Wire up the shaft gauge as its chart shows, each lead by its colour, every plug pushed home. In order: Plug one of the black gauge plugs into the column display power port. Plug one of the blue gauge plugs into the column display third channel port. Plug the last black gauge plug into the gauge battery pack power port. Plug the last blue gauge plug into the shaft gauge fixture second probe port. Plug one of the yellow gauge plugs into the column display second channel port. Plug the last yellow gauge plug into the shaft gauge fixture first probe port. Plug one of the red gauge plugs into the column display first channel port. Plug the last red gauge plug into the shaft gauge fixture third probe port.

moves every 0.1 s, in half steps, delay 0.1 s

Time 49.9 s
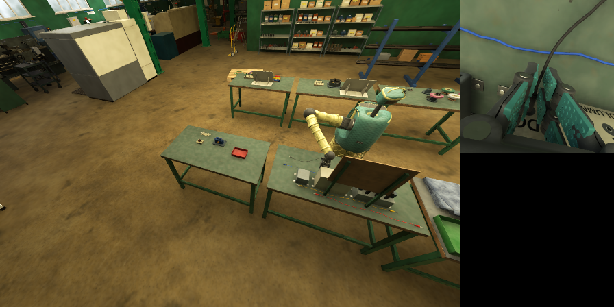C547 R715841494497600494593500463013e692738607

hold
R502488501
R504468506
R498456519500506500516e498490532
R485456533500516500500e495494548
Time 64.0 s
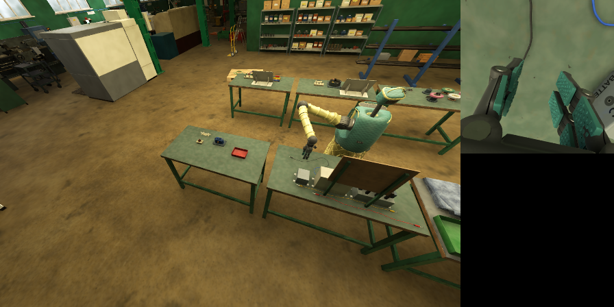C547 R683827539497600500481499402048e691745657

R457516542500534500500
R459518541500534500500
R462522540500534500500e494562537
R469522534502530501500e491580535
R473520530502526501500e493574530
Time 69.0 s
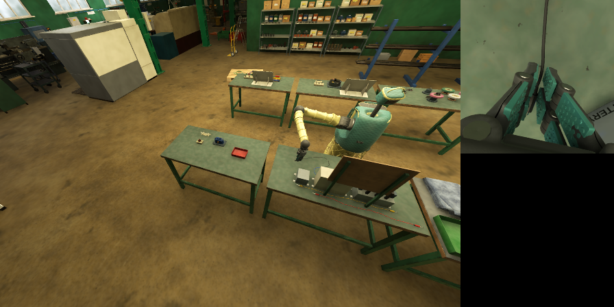C547 R672840538498600499526500403011e686759656

R512492475500466500500
R511492476499466502500
R510490478500464500500
R511490476500464500500
R510490474498464499500
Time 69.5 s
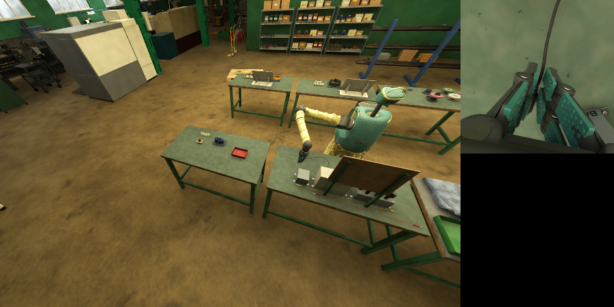C547 R674838531498600499557500418011e686755650

R509492476498464499500e498496479
R508492477500464500500e498496479
R511492476499464502500e499494478
R512490475499466502500e499492478
R510492478500466500500
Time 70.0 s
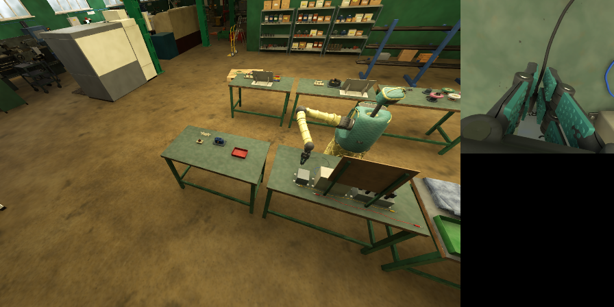C547 R677835524498600498582500443011e686753644

R507496479500470500500
R504502477500476500500
R499516473500484500500
R495530472498492499500
R493530477
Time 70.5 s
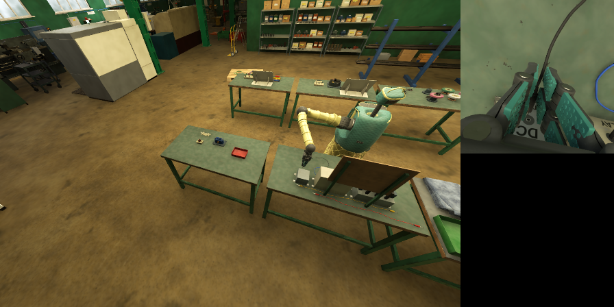C547 R678837518499600498593500462011e686751637

R493522486
R499508493499500502500
hold
hold
hold
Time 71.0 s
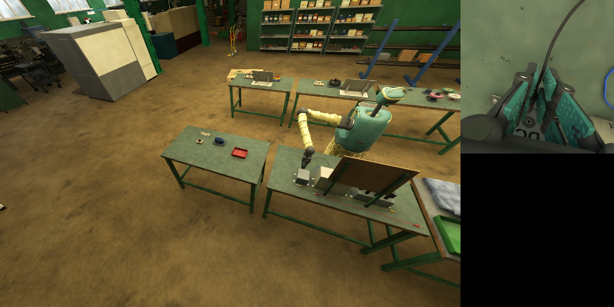C547 R677841515499600497593500463011e686751632

R504500491
R506498483
R504498482e499502482
R500498487
R496498489
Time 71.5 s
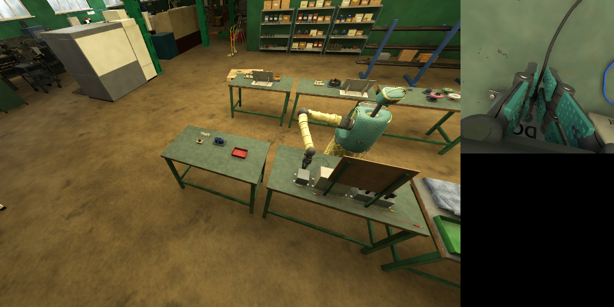C547 R677842512499600498593500463011e686750629

R496498489
R497498488500500500500
R496500485
R494500484
R492500483
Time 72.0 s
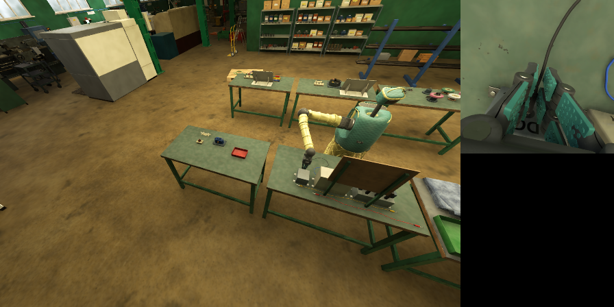C547 R676841510500600498593500463011e686750626

R493500486
R496500489
hold
hold
R500500496
R502500501
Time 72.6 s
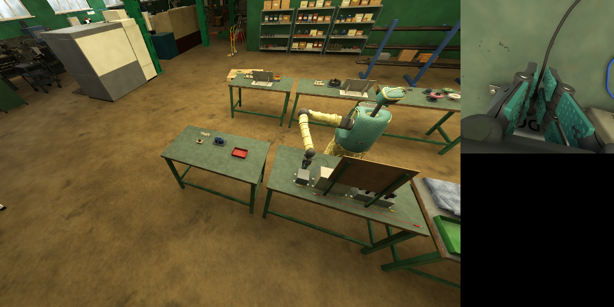C547 R676841509500600499593500463011e686750625

R503500503
hold
hold
R503498499500498500521
hold
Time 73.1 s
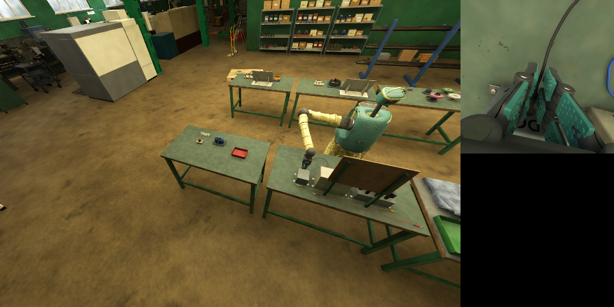C547 R676841509499600497593500463011e686750626

hold
R502500501500500500500
hold
hold
R504486502
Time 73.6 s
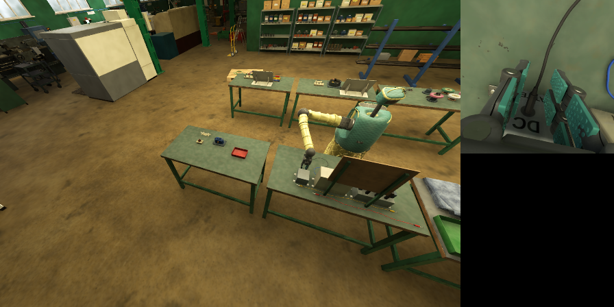C547 R676842509499600497593500463032e686750626

R506464507
R524454509500494500517e502492519
R553458504500484500500e502492514
R580468499500474500500e506484507
R597474496502466501500e507482499
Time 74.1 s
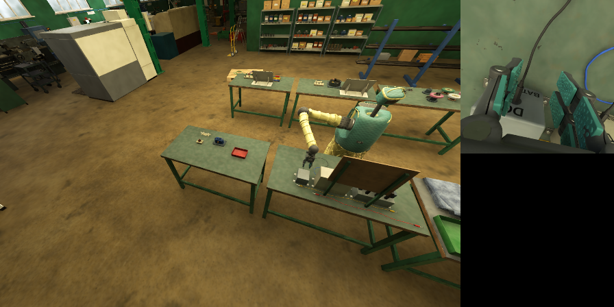C547 R684833511499600497596500471049e687748630

R605478495502464501500e507482490
R608480494501464498500e507480484
R608482490501462498500e506480477
R609486484501462498500e509478467
R608490479501462498500e512476455
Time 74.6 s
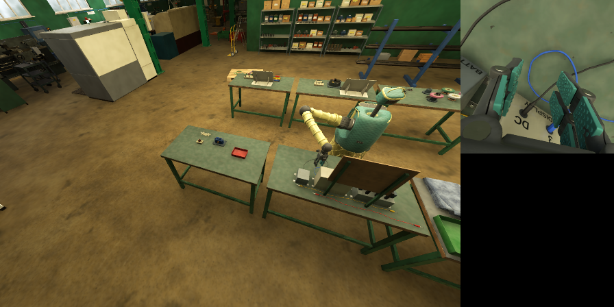C547 R713827509499600497600501506049e689742626

R607492472501462498500e512478444
R603496466501464498500e515476434
R602500461499464497500e520474428
R603500457499462497500e522478422
R603500457501462498500e525482417
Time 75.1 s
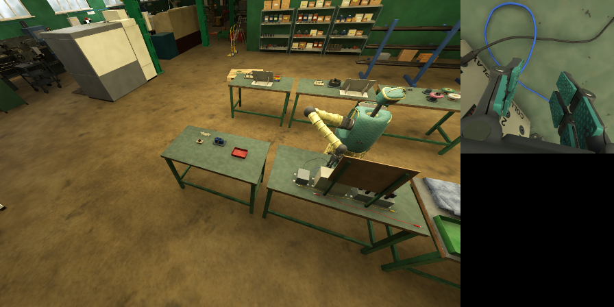C547 R742826501501600498592500540049e693735610

R601502456500464500500e527486416
R601502456498464499500e530488415
R601504458499464497500e535490415
R601506458499464497500e537492414
R602510459499462497500e540498413
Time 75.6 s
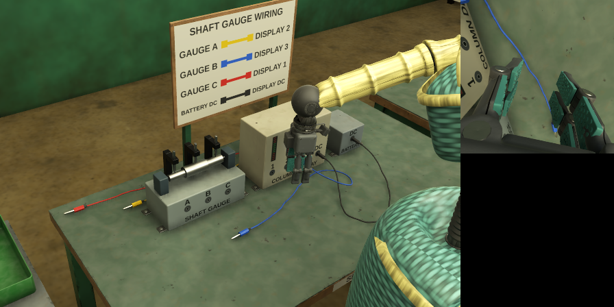C534 R550723546498600500520500402049e668626552

R413514435500462500500e405502511
R419520434500464500500e404508509
R422524432498464502500e408510506
R431526438498468502500e418512505
R445524449500474502500e432514503
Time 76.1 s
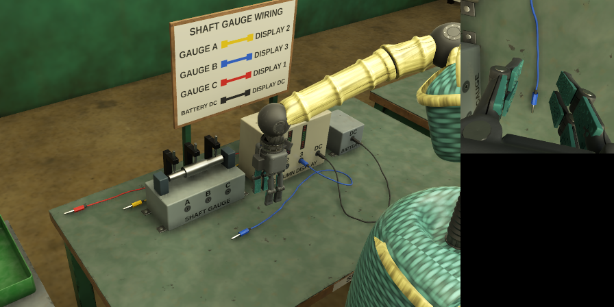C534 R528728527498600499553500415049e641627554

R461518461500480502500
R474512473498486502500
R484506484
R493502495500498500500
hold
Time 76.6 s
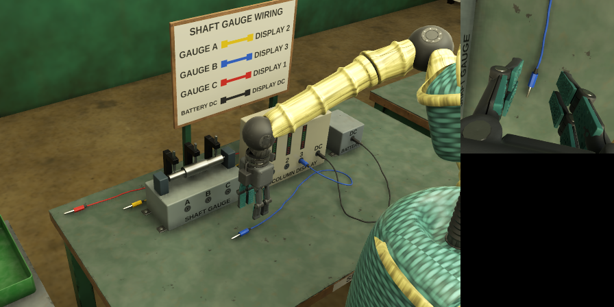C534 R520732519498600498564500423049e628629554

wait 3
R500500500
hold
hold
R500520498500500500481
R497540496500502500500e487520508
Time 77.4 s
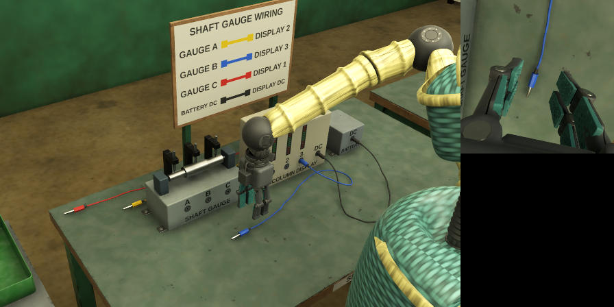C534 R520732520498600498564500423049e627629554

R496552497e479528509
R496556497500502500500e479526509
R496550497e481522507
R498540498e487518506
R500526498e492512503
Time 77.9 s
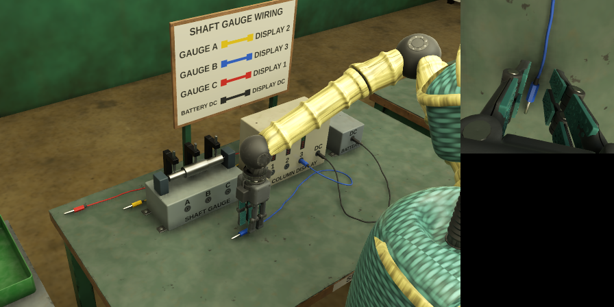C534 R519746519498600498563500422030e622635556

R500518498
R500514500
R500510500
R500506500
hold
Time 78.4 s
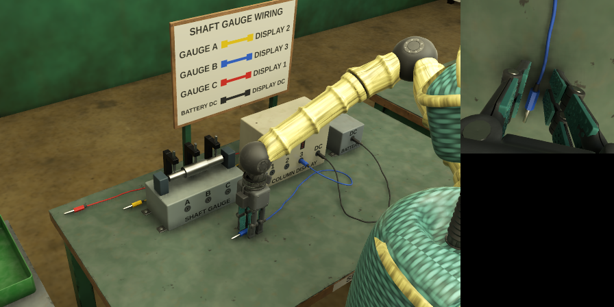C534 R519750519498600499563500422030e621637556

hold
R500506500500500500490
R500506500500500500490
R500506500498500502490
R500506500498500502481
hold
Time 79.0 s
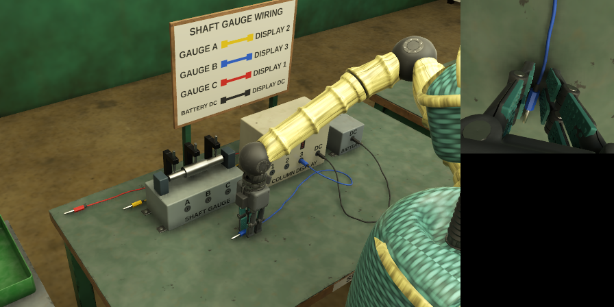C534 R519750519498600499563500422020e620637556

hold
hold
hold
R500492500
R500470500e514488498
R498456498500508500500e511480494
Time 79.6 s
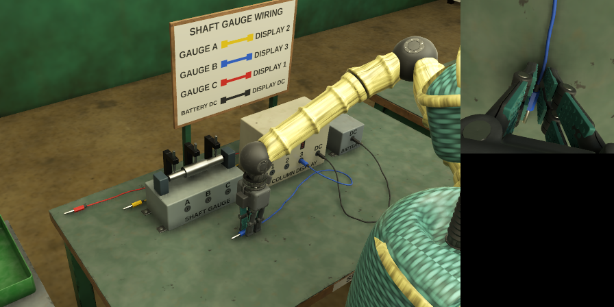C534 R519749519498600498563500422013e621637556

R496458497500520500500e505474489
R492468497500528500500e498476488
R490480497500532498500e492480489
R490488497500534500500e489482489
R490490497500536500500e489482489
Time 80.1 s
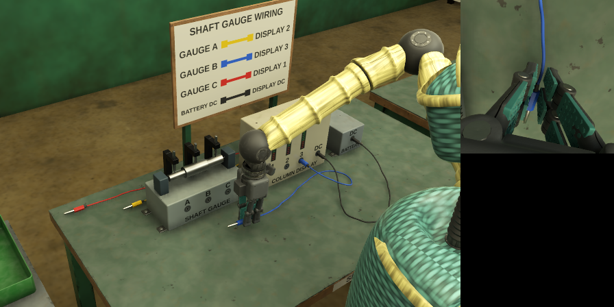C534 R517740518498600499547500412013e622631554

R490488497500536500500e488482487
R490488499500536500500e490480487
R490488499500536500500e490480487
R492490497500536500500e488480487
R491490495500536500500e488482487
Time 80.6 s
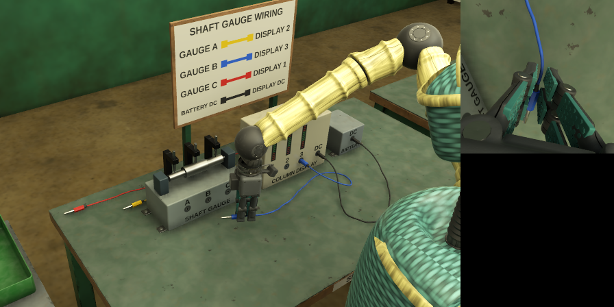C534 R514737518497600500514500401013e619625550

R490488497500536500500
R490488497500534500500
R490490497500534500500
R490490497500536500500e488482485
R490488499500536500500e490484485
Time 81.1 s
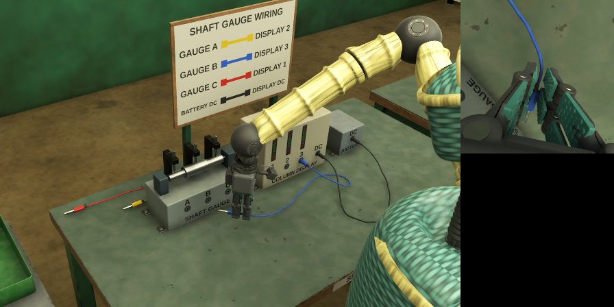C534 R512734517497600500480500402013e615620546

R492488497500536500500e488482483
R492490497500536500500e488480483
R490488497500536500500e485478482
R490488497500536500500e487480481
R490490497500534500500e487480481
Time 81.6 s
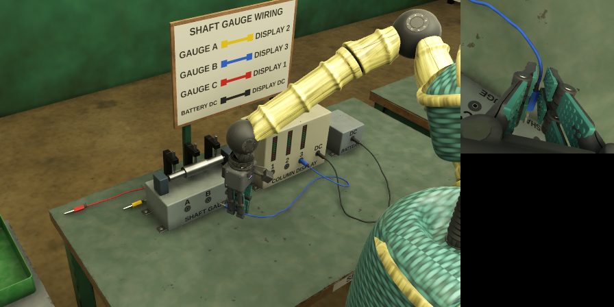C534 R509731516498600501447500415013e612614541

R492490497500534500500e487480481
R490490499502532500500e488482483
R490496499500528500500
R489510506500520500500
R484524516500512500500
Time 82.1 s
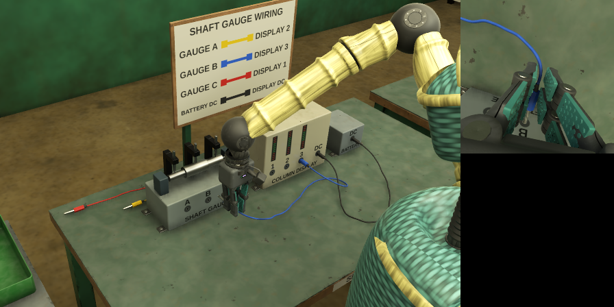C534 R507729516498600502423500436013e609610537

R485530520500506500500
R488526516
R493516509
R496506503
hold
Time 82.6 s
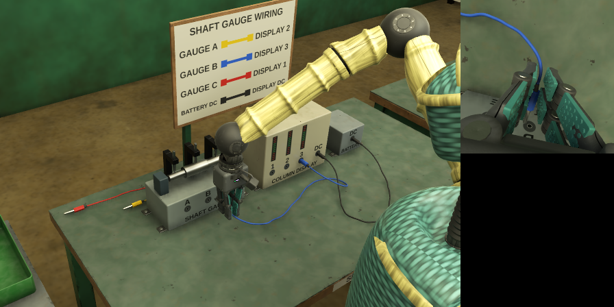C534 R503735520499600502420500441013e604613537

hold
hold
R490506501
R480512503e482516504
R480512503e484516504
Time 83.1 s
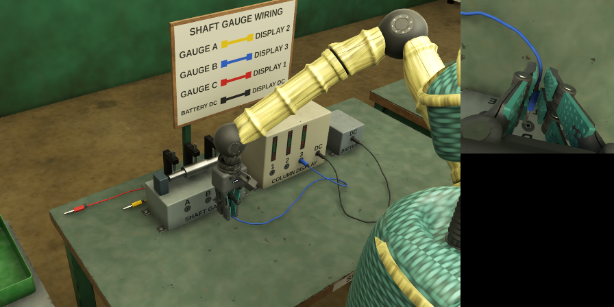C534 R502737520499600502420500440013e603613537

R485508506e488510502
R489502510e494506501
R491500509e496506503
R490500513e497508504
R488500518e495508505
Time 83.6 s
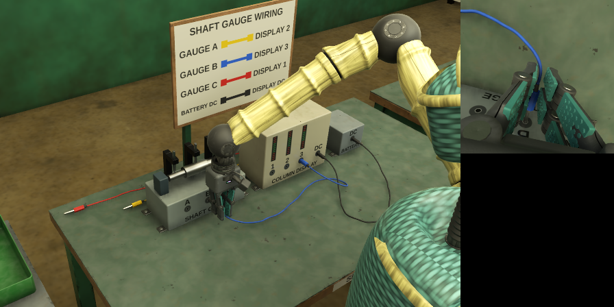C534 R498738522499600502420500440013e600617538

R486500518e494510503
R485500520e494510503
R486500518e494508503
R486500518
R488502518
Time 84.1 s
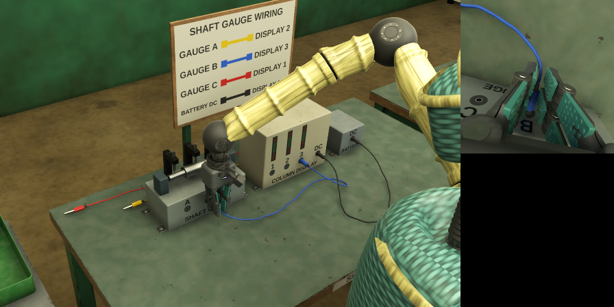C534 R495738526499600501420500440013e598619539

R490500515
R492500513
hold
hold
R499500504
R502500500
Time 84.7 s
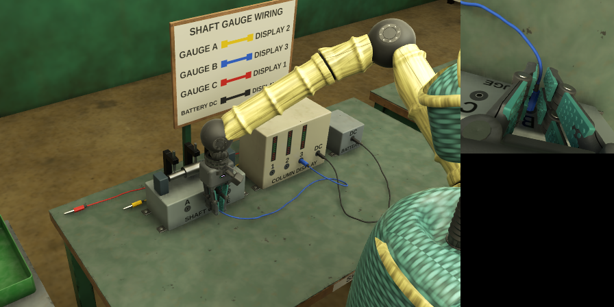C534 R494738527499600501420500440013e598620540

R502500498
R502500498
hold
hold
R502500498500502500520
hold
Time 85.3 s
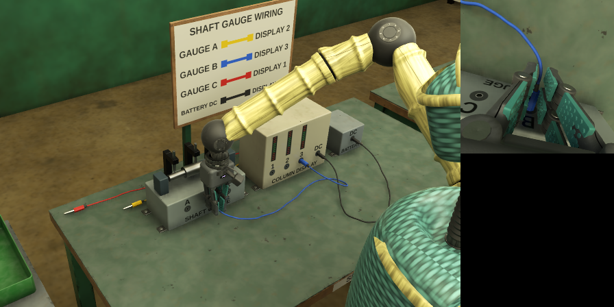C534 R494738527499600502420500440013e598619539

hold
hold
R502488498
R503468494e516484496
R512450486500500500516e525474493
